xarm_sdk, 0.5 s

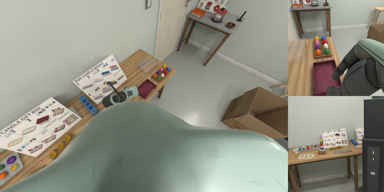R 484 -1 1058, 56 4 -83, 9 -100 1, 7, tips 19 37 149, 21 74 150, 8 53 90, -14 49 79. Base. Camera 91 -14 1714, 43 -10 -90, -23 -97 0
arm.set_servo_cartesian([484.5, -0.9, 1058.5, 179.6, -33.9, 5.2])
arm.set_gripper_position(51)
arm.move_thumb(19.1, 37.4, 148.7)
arm.move_index(20.9, 74.2, 149.7)
arm.move_middle(7.9, 52.6, 89.6)
arm.move_ring(-13.7, 48.9, 79.3)
base.move(0.0, 0.0, 0.0)

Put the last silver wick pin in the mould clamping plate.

arm.set_servo_cartesian([484.4, -0.9, 1058.6, 179.7, -33.9, 5.2])
arm.set_gripper_position(52)
arm.move_thumb(19.6, 37.4, 148.1)
arm.move_index(20.7, 74.7, 149.5)
arm.move_middle(7.9, 52.5, 89.6)
arm.move_ring(-13.7, 48.8, 79.4)
base.move(-0.9, -0.2, 15.4)
